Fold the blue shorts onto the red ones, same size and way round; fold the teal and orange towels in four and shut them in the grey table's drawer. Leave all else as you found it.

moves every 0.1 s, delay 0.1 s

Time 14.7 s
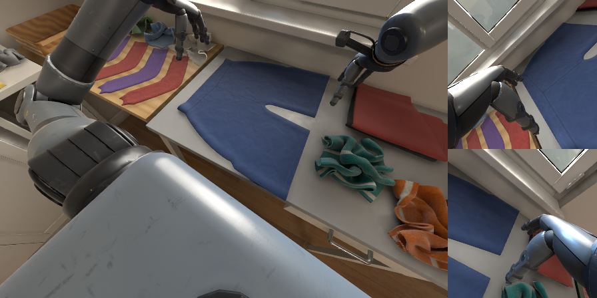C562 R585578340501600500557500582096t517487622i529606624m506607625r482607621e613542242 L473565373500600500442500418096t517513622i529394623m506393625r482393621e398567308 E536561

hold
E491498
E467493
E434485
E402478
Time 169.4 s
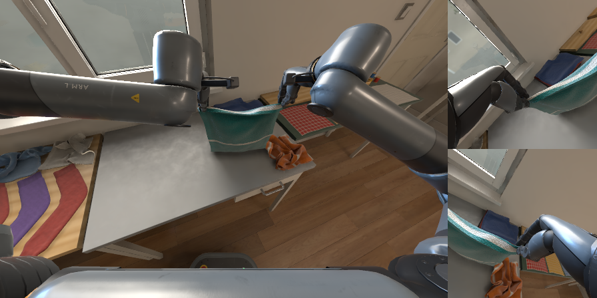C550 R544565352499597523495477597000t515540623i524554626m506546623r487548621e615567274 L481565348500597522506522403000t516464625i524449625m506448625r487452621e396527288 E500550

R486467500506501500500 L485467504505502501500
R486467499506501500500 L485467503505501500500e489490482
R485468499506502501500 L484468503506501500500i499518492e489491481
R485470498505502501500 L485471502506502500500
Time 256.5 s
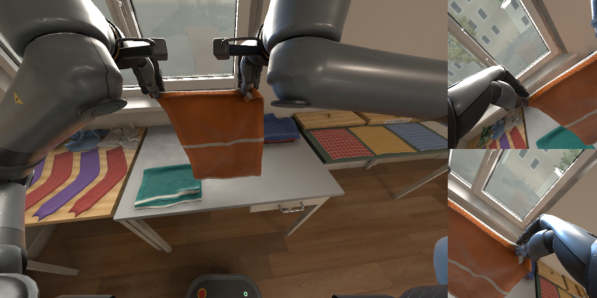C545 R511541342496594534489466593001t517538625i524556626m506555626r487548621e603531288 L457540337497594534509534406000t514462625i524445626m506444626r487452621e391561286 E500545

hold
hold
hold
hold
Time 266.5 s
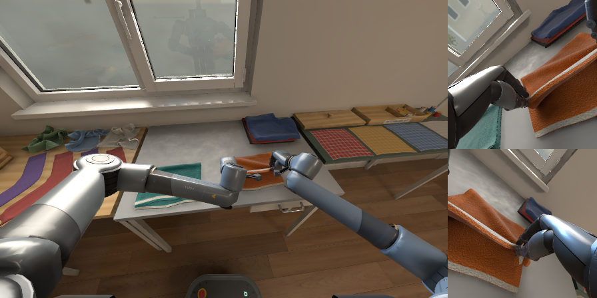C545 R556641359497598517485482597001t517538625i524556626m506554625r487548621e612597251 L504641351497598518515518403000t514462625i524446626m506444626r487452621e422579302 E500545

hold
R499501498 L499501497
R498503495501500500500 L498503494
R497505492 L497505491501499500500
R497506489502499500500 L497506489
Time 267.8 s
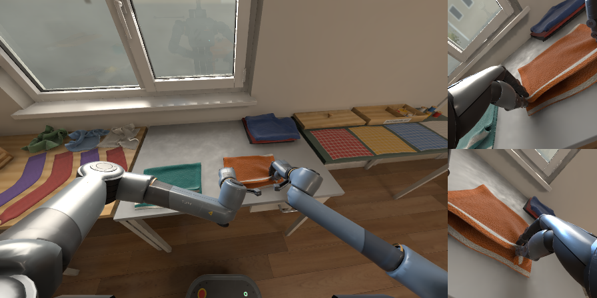C545 R555647350496598520484480596001t517538625i524556626m506554625r487548621e612600243 L503647342496598520516520403000t514462625i524446626m506444626r487452621e421584300 E500545

hold
L500500500
Rt502525490i499486494 L500500500500500499500m500509496
R500500500501500500500t501514495i500494497m500499498r499507501 L500499499t504485495i500506497m500502498r499493501
R500499499t500494499i501510500m500513500r499515501 L500498499501500500500t503506498i501490499m500489499r498483501
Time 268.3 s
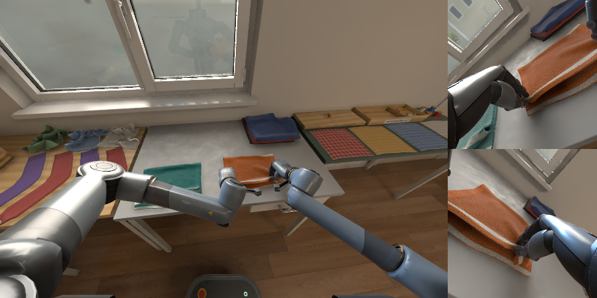C545 R555647350496598520484480597001t517538625i524556626m506554625r487548621e612600242 L503647342497598520516520403000t514462625i524446626m506444626r487452621e421584300 E500545

R501499498t500480499i502519499m500519500r498523500 L500498499t503521499i502480500m500484499r497471501
R501498498500501500500t500477499i502520499m500516499 L500498498t503524499i502479499m500485499r498480500
R500498498m500513499r499510499 L500498497t501518500i502484499m500487500r499491499
R500498498t500493500i500505500m500506500r499508500 L501498497t500507500i501494499r500496498
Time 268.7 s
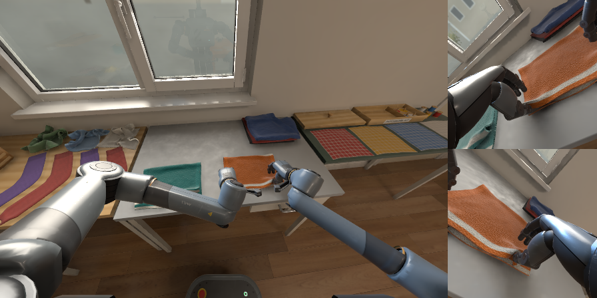C545 R555647349496598521484479596037t517520624i526575625m506573625r485570621e612600241 L503647341497598521516521404037t517480624i526426625m506428625r485426622e421584299 E500545

R500498498m500503500 L501498498m500496500
R500498498 L501498498
R501498498e503495500 L500498498
hold
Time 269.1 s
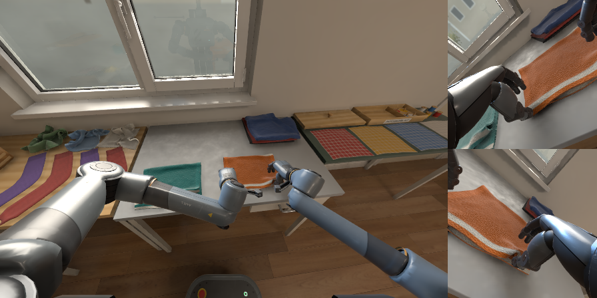C545 R555646348496598521484479596045t517516624i526577625m506577625r485576621e612600241 L503646340497598521516521404045t517484624i526423625m506423625r485424621e421584299 E500545

R500499499
hold
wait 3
R500497501 L500497500
R500493502 L500493501
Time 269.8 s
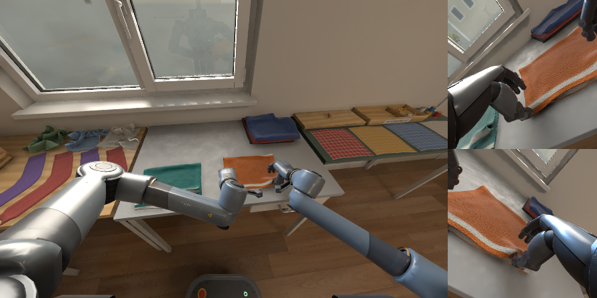C545 R555646348496598521484479596045t517516624i526577625m506577625r485577621e613599241 L503646340497598521516521404045t517484624i526423625m506423625r485423621e421584299 E500545

R500489503500499500500 L500488502
R500486503 L499485502
R501484502 L499485501
R503484501 L499485501
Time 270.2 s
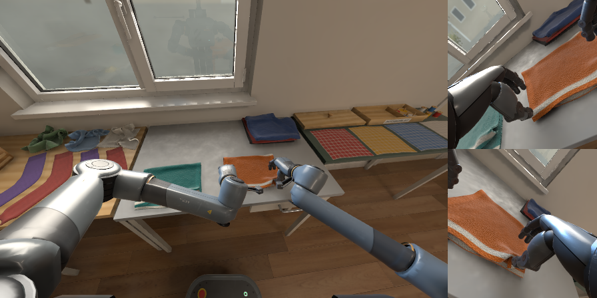C545 R556641349496598521484479596045t517516624i526577625m506577625r485577621e614597242 L503641340497598521516521404045t517484624i526423625m506423625r485423621e420582300 E500545

R504486501 L499486500e498492503
R504488501 L498488500
R504491500 L498491500
R503493500 L498493501
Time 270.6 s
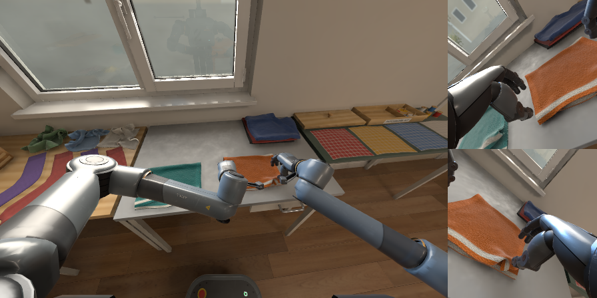C545 R557635350496598521483479596045t517516624i526577625m506577625r485577621e616593243 L502634340497598521516521404045t517484624i526423625m506423625r485423621e418579301 E500545

R502496500
hold
hold
hold
hold
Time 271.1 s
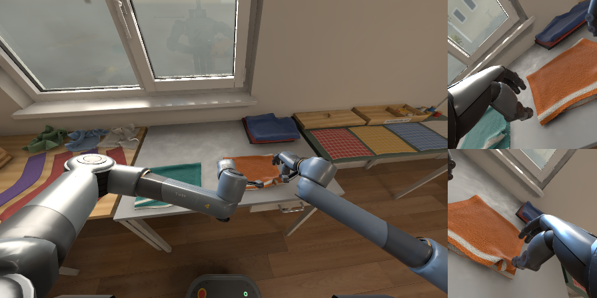C545 R558633350496598521484479596045t517516624i526577625m506577625r485577621e617592243 L502633341497598521516521404045t517484624i526423625m506423625r485423621e418578301 E500545

B500500499
B498500493
B495500483
R500500499 B491500470
R501499498 L502499498 B488500458
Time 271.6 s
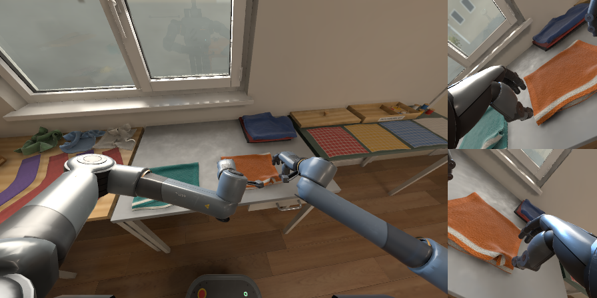C545 R558633349496598521484479596045t517516624i526577625m506577625r485577621e617592244 L502633341497598521516521404045t517484624i526423625m506423625r485423621e417578300 E500545

R502499498 B485501448
L501499499 B482501440
B480501435
R500499499500501500500 B479501430
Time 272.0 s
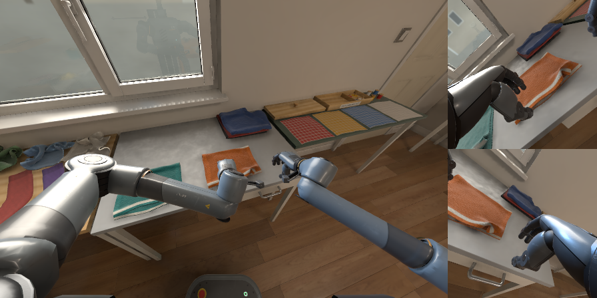C545 R558633349496598521484479596045t517516624i526577625m506577625r485577621e617592242 L502633340497598521516521404045t517484624i526423625m506423625r485423621e418578300 E500545

B478502425
R500500499 L501500500 B477502423
B477502425
B478502429
